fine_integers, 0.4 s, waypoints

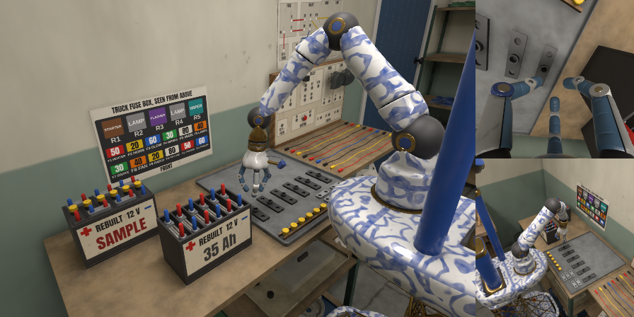R 460 182 114, -1 13 -99, 10 99 13, 37, tips 0 -30 146, 21 12 146, -21 12 146. Base. Camera -193 747 666, 71 -55 -45, -63 -78 -4
45965,18196,11351,-1607,-31146,-1999,3652,0,-3046,14623,2069,1205,14594,-2118,1207,14571,0,0,0

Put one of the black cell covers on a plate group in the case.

46520,16268,5242,15,-31420,-106,3402,0,-2666,14685,2268,1294,14710,-2286,1321,14688,12,-1,0
